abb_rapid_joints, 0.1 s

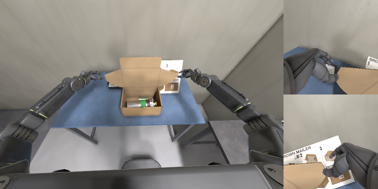R joints 42 54 -47 81 73 -22 61, 664 -299 266, 41 75 -53, 88 -48 0, 23, tips 12 15 105, 13 63 105, 5 36 63, -8 34 56, -17 33 50. L joints 41 51 -45 82 64 -24 67, 666 269 264, 39 -75 -53, -89 -46 0, 36, tips 13 -15 104, 20 -64 105, 5 -64 105, -8 -34 56, -18 -32 50. Torso joints 850. Base. Head -2 51. Camera 130 -3 714, 62 -2 -78, -4 -100 0
T_ROB_R: MoveAbsJ [42.1,54.4,-46.9,80.5,72.7,-21.8,60.6], vmax, fine, tool0;
T_ROB_R: g_MoveTo 22.5;
T_ROB_R: Set_thumb [12.3,14.7,104.7];
T_ROB_R: Set_index [13.0,63.2,105.4];
T_ROB_R: Set_middle [5.3,36.5,62.6];
T_ROB_R: Set_ring [-8.2,33.8,55.9];
T_ROB_R: Set_little [-17.5,32.9,49.8];
T_ROB_L: MoveAbsJ [41.1,51.2,-45.1,82.4,64.2,-24.0,66.9], vmax, fine, tool0;
T_ROB_L: g_MoveTo 36.3;
T_ROB_L: Set_thumb [12.8,-14.8,104.2];
T_ROB_L: Set_index [19.5,-63.8,105.4];
T_ROB_L: Set_middle [5.4,-63.6,105.0];
T_ROB_L: Set_ring [-8.4,-33.9,55.9];
T_ROB_L: Set_little [-18.1,-32.5,50.4];
Set_torso [849.8];
Set_base [0.0,0.0,0.0];
Set_head [-2.1,51.3];

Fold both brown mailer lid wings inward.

T_ROB_R: MoveAbsJ [41.1,51.8,-45.6,83.1,61.5,-23.6,70.2], vmax, fine, tool0;
T_ROB_R: g_MoveTo 15.1;
T_ROB_R: Set_thumb [12.3,21.7,104.7];
T_ROB_R: Set_index [12.0,58.2,105.4];
T_ROB_R: Set_middle [5.3,36.5,63.2];
T_ROB_R: Set_ring [-8.4,33.8,56.3];
T_ROB_R: Set_little [-18.0,32.8,49.2];
T_ROB_L: MoveAbsJ [39.7,48.1,-42.9,85.2,53.1,-27.2,75.5], vmax, fine, tool0;
T_ROB_L: g_MoveTo 28.6;
T_ROB_L: Set_thumb [12.8,-19.8,104.2];
T_ROB_L: Set_index [19.5,-58.8,105.4];
T_ROB_L: Set_middle [5.4,-58.6,105.0];
T_ROB_L: Set_ring [-8.4,-33.2,55.4];
T_ROB_L: Set_little [-17.5,-32.4,50.3];
Set_base [0.0,0.1,0.0];
Set_head [-2.0,51.2];
